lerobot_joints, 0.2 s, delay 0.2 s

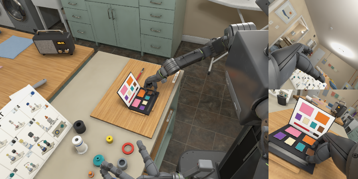R joints -6 48 -19 123 16 -63 68, 433 -253 35, 10 26 -96, 93 -36 0, 20, tips 13 16 105, 13 59 106, 6 36 58, -8 34 51, -18 34 46. L joints 3 31 29 138 49 -42 80, 471 307 451, 69 -72 10, -67 -68 -29, 81, tips 13 10 103, 18 -89 104, 3 -89 105, -11 -90 102, -24 -88 86. Torso joints 806. Base. Camera 403 485 862, 11 -67 -73, -99 -8 -7
{"right_j1.pos": -6.4, "right_j2.pos": 48.3, "right_j3.pos": -19.2, "right_j4.pos": 123.4, "right_j5.pos": 15.9, "right_j6.pos": -63.2, "right_j7.pos": 68.4, "right_grip.pos": 24, "right_thumb_x.pos": 12.9, "right_thumb_y.pos": 15.5, "right_thumb_z.pos": 104.9, "right_index_x.pos": 13.0, "right_index_y.pos": 59.3, "right_index_z.pos": 105.8, "right_middle_x.pos": 5.6, "right_middle_y.pos": 36.2, "right_middle_z.pos": 57.9, "right_ring_x.pos": -8.4, "right_ring_y.pos": 34.1, "right_ring_z.pos": 51.2, "right_little_x.pos": -18.0, "right_little_y.pos": 33.6, "right_little_z.pos": 46.2, "left_j1.pos": 3.1, "left_j2.pos": 31.1, "left_j3.pos": 29.0, "left_j4.pos": 137.9, "left_j5.pos": 48.9, "left_j6.pos": -41.7, "left_j7.pos": 80.3, "left_grip.pos": 100, "left_thumb_x.pos": 12.7, "left_thumb_y.pos": 10.3, "left_thumb_z.pos": 103.3, "left_index_x.pos": 17.8, "left_index_y.pos": -89.0, "left_index_z.pos": 104.3, "left_middle_x.pos": 3.3, "left_middle_y.pos": -89.5, "left_middle_z.pos": 105.3, "left_ring_x.pos": -10.6, "left_ring_y.pos": -90.1, "left_ring_z.pos": 102.1, "left_little_x.pos": -23.6, "left_little_y.pos": -87.9, "left_little_z.pos": 85.7, "t1.pos": 806.0, "forward.pos": 0.0, "left.pos": 0.0, "turn_left.pos": 0.0}

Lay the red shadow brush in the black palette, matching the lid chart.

{"right_j1.pos": -6.0, "right_j2.pos": 48.5, "right_j3.pos": -19.1, "right_j4.pos": 123.5, "right_j5.pos": 16.4, "right_j6.pos": -63.6, "right_j7.pos": 68.2, "right_grip.pos": 22, "right_thumb_x.pos": 12.8, "right_thumb_y.pos": 18.0, "right_thumb_z.pos": 104.9, "right_index_x.pos": 13.0, "right_index_y.pos": 59.7, "right_index_z.pos": 105.8, "right_middle_x.pos": 5.6, "right_middle_y.pos": 36.7, "right_middle_z.pos": 61.1, "right_ring_x.pos": -8.4, "right_ring_y.pos": 33.1, "right_ring_z.pos": 53.4, "right_little_x.pos": -17.9, "right_little_y.pos": 32.9, "right_little_z.pos": 48.6, "left_j1.pos": 3.1, "left_j2.pos": 31.1, "left_j3.pos": 29.0, "left_j4.pos": 137.9, "left_j5.pos": 48.9, "left_j6.pos": -41.7, "left_j7.pos": 80.3, "left_grip.pos": 100, "left_thumb_x.pos": 12.6, "left_thumb_y.pos": 10.3, "left_thumb_z.pos": 103.3, "left_index_x.pos": 17.8, "left_index_y.pos": -89.0, "left_index_z.pos": 104.3, "left_middle_x.pos": 3.3, "left_middle_y.pos": -89.5, "left_middle_z.pos": 105.3, "left_ring_x.pos": -10.6, "left_ring_y.pos": -90.1, "left_ring_z.pos": 102.1, "left_little_x.pos": -23.6, "left_little_y.pos": -87.9, "left_little_z.pos": 85.7, "t1.pos": 806.0, "forward.pos": 0.0, "left.pos": 0.1, "turn_left.pos": 0.0}
